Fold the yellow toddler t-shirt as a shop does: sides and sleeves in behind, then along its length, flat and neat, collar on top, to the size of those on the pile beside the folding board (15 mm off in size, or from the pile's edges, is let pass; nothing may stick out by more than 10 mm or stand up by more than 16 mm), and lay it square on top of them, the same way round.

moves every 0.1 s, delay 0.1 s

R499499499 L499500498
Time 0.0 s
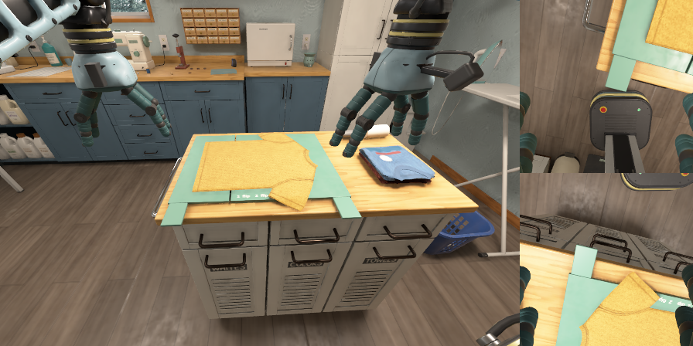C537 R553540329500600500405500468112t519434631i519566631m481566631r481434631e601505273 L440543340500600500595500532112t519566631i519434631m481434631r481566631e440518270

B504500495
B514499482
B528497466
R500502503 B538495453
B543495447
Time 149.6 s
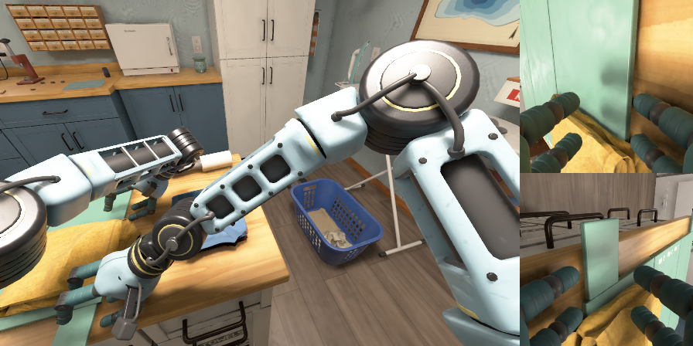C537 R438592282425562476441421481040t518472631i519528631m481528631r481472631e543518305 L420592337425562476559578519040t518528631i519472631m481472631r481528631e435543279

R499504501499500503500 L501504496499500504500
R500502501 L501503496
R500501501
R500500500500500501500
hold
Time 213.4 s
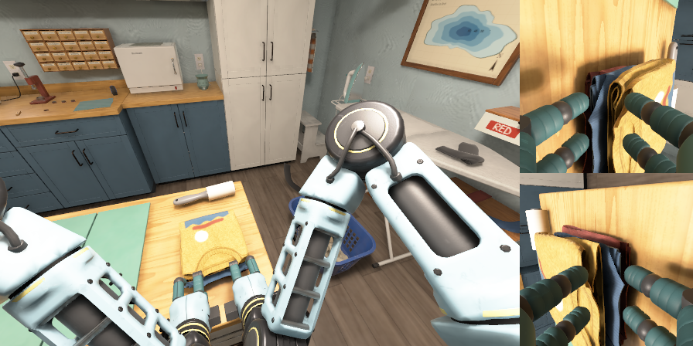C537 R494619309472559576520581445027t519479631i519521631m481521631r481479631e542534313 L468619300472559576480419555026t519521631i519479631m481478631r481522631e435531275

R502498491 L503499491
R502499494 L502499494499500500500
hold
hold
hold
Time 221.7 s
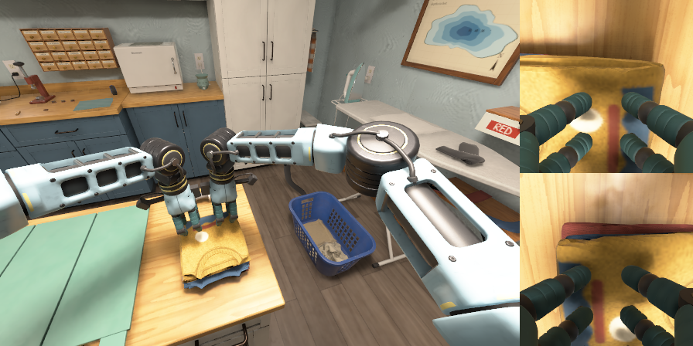C537 R478610347493600497536500407022t519481631i519519631m481519632r481481631e550543317 L457611339506600502464500593022t519519632i519481631m481481632r481519631e418542272

R511492470 L510493470499500501500
R511495471 L510495470
R511498473 L509497472
R510500475 L508499475
R510501476 L507501476
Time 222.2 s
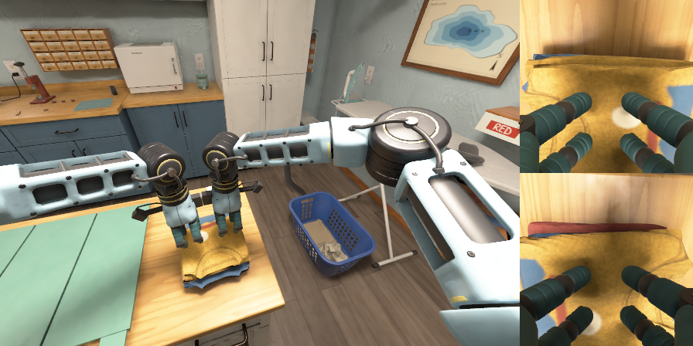C537 R482608336494600498536500407022t519481631i519519631m481519632r481481631e557538316 L461608328505600502464500593022t519519632i519481631m481481632r481519631e413538268

R509502477 L507503477
R509503478500500499500 L507504477
R508505478 L507505477
R508507479 L507507478
R507507482 L506507482
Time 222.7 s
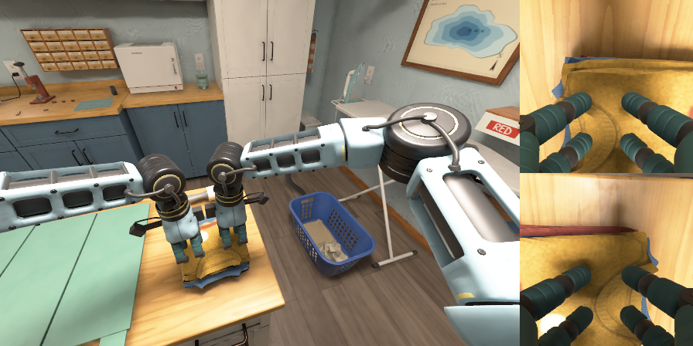C537 R486610328495600498536500407022t519481631i519519631m481519632r481481631e562536316 L464610319505600502464500593022t519519632i519481631m481481632r481519631e410536265

L504505488
hold
R501501497 L501500497500500501500
hold
hold
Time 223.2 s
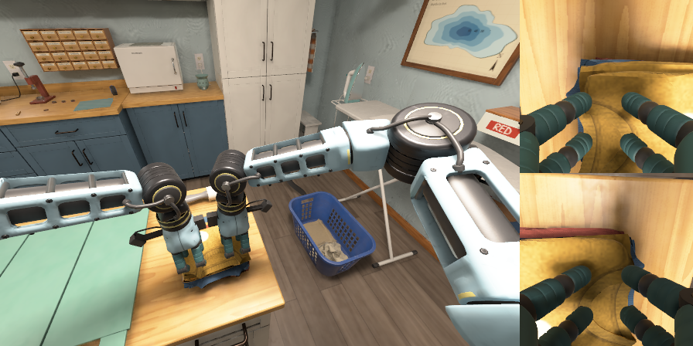C537 R487611324495600498536500407022t519481631i519519631m481519632r481481631e564536316 L465611316505600502464500593022t519519632i519481631m481481632r481519631e409536265

hold
R500503499 L500504499
R500507500 L500507499
R500510500 L500510500
R500510500 L500510500
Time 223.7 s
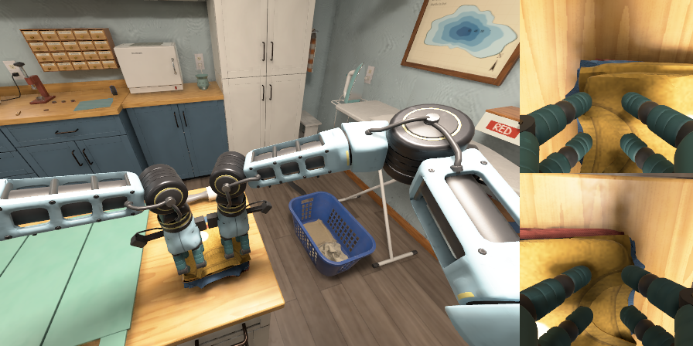C537 R487613324495600498536500407022t519481631i519519631m481519632r481481631e563536316 L465613316504600502464500593022t519519632i519481631m481481632r481519631e409536265

R501510499 L500510500
R500509499 L500509499
R500508499 L500508499
R500507499 L500507499
R500506499 L500507499
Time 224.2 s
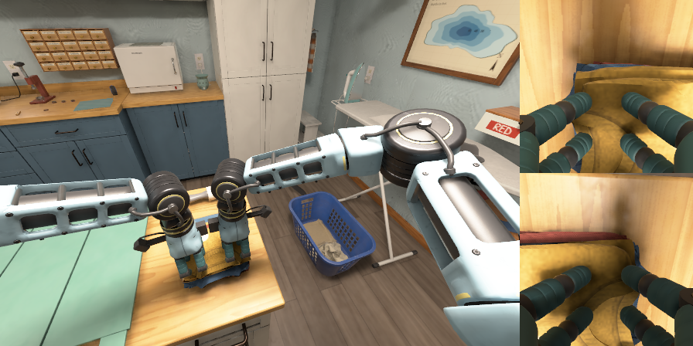C537 R487617325495600498536500407022t519481631i519519631m481519632r481481631e563538317 L465617316504600502464500593022t519519632i519481631m481481632r481519631e409538266

R501506499 L500506499
R501505499 L500505499
R501505499 L500505499
R500504499
L500503499
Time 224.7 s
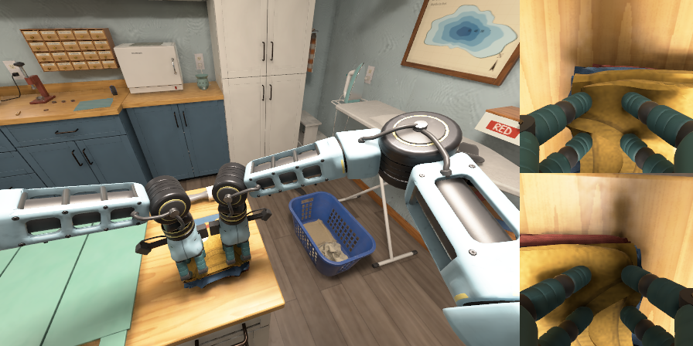C537 R488619325495600498536500407022t519481631i519519631m481519632r481481631e562539317 L465619316505600502464500593022t519519632i519481631m481481632r481519631e409539266

Lt500500499
hold
hold
Lt499500500r500499500
hold
hold
Li500500499
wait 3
R500495499 L500495499
R501490499 L500490499t501501501
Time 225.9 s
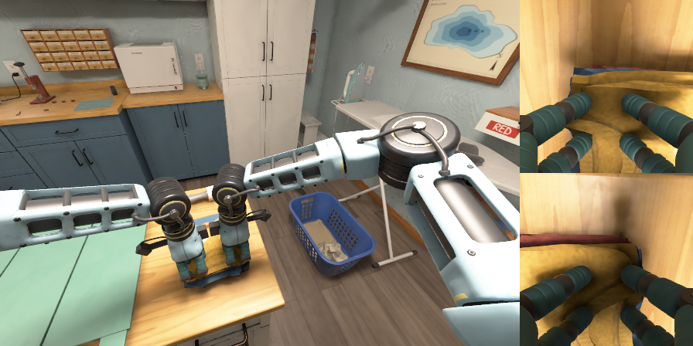C537 R487619325495600498536500407022t519481631i519519631m481519632r481481631e562540317 L465620316504600502464500593021t518519631i519481631m481481632r481519631e409539266

R501486500 L500486500i500500501
R500485500 L500485500
R500486501500500499500 L500485500t500499500e502492499
R500487502 L499487502499500501500r500501500
R498488508 L496488507
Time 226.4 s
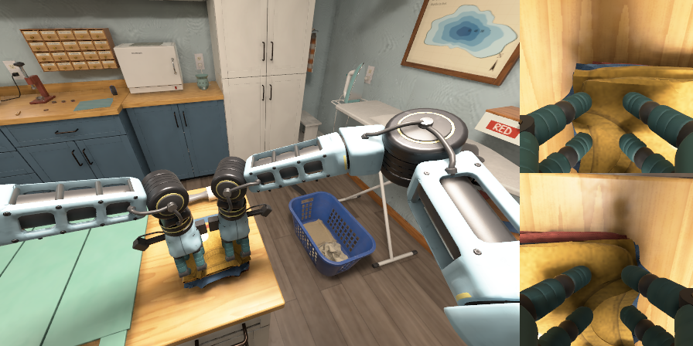C537 R487615325495600498536500407022t519481631i519519631m481519632r481481631e563538317 L465615316505600502464500593022t519520632i519481631m481481632r481519631e409537265

R497489514500500499500 L494489514
R494491522501500498500 L491490520500500501500
R493493526 L489493524500500502500
R493496526 L489496524
R494499523 L490499522
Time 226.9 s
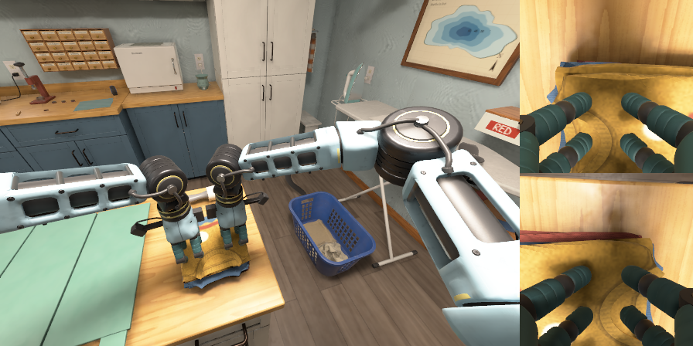C537 R486611331497600498536499407022t519481631i519519631m481519632r481481631e560538317 L462611322503600501464500593021t519519631i519481631m481481632r481519631e411537267

R495503520 L492503520500500501500
R495505518501500499500 L493505517
R496506515 L494506514
R497507511 L495507510
R498507506 L497508506
